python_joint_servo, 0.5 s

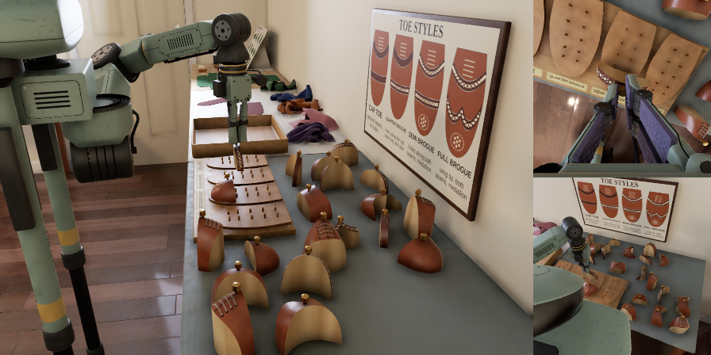R joints -90 106 60 126 58 103 -57, 524 121 984, 0 0 -100, 22 -98 0, 9. Torso joints 594. Base. Camera 309 -907 1312, 25 89 -39, 96 -28 -1
arm.servo_j([-1.578, 1.855, 1.041, 2.204, 1.015, 1.798, -0.988])
arm.gripper.move(0.009)
torso.move(0.594)
base.move(0.000, 0.000, 0.000)

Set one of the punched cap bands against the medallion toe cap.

arm.servo_j([-1.601, 1.777, 1.173, 2.310, 1.147, 1.715, -1.000])
arm.gripper.move(0.000)
